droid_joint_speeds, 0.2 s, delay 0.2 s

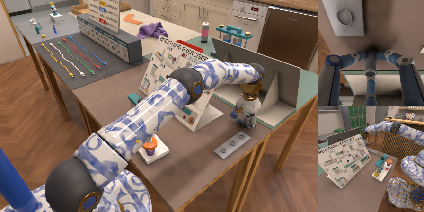R joints -7 69 -14 42 15 59 -63, 748 24 22, 19 0 -98, 50 86 9, 28, tips 0 -23 146, 19 11 145, -18 11 145. Torso joints 503. Base. Camera 48 -311 658, 47 64 -61, 79 -61 -3

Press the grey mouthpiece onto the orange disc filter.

[0.00, 0.01, 0.00, -0.01, 0.00, 0.00, 0.00, 0.94, 0.000, 0.006, 0.000, -0.024, -0.013, -0.001, 0.024, -0.013, -0.001, 0.000, 0.000, 0.000, 0.00]
